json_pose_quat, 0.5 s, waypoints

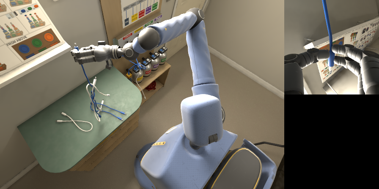R 702 99 1443, 75 64 -18, -53 74 42, 5, tips 0 -15 158, 15 9 160, -15 15 161. Base. Camera 152 232 1950, 32 -36 -88, -69 -72 5
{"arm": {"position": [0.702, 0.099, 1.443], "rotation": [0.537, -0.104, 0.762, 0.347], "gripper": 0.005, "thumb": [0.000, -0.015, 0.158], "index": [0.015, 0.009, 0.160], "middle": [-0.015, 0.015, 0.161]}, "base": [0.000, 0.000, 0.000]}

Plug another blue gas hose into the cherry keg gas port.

{"arm": {"position": [0.698, 0.101, 1.444], "gripper": 0.000, "thumb": [0.000, 0.001, 0.148], "index": [0.015, -0.005, 0.151], "middle": [-0.015, 0.000, 0.152]}}
